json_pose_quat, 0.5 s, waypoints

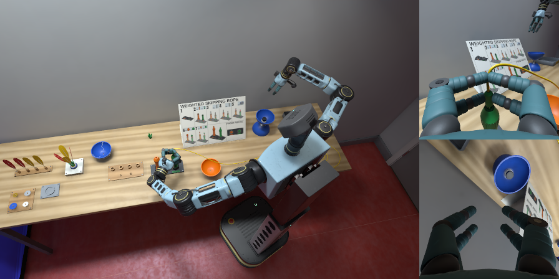R 492 -345 322, 24 10 -97, -39 92 -1, 42, tips 19 -29 131, 19 29 131, -19 29 131, -19 -29 131. L 506 349 196, 53 -85 3, -84 -53 -6, 0, tips 19 4 109, 19 -7 109, -19 -12 108, -19 11 108. Base. Camera -235 678 1541, 43 -33 -84, -56 -83 4
{"right": {"position": [0.492, -0.345, 0.322], "rotation": [0.130, -0.198, 0.971, 0.024], "gripper": 0.042, "thumb": [0.019, -0.029, 0.131], "index": [0.019, 0.029, 0.131], "middle": [-0.019, 0.029, 0.131], "ring": [-0.019, -0.029, 0.131]}, "left": {"position": [0.506, 0.349, 0.196], "rotation": [0.327, 0.599, -0.355, 0.639], "gripper": 0.000, "thumb": [0.019, 0.004, 0.109], "index": [0.019, -0.007, 0.109], "middle": [-0.019, -0.012, 0.108], "ring": [-0.019, 0.011, 0.108]}, "base": [0.000, 0.000, 0.000]}

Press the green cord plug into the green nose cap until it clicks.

{"left": {"position": [0.506, 0.348, 0.186], "rotation": [0.328, 0.599, -0.354, 0.639], "thumb": [0.019, -0.014, 0.088], "index": [0.019, 0.018, 0.076], "middle": [-0.019, 0.013, 0.079], "ring": [-0.019, -0.013, 0.080]}, "base": [0.000, 0.000, 0.001]}
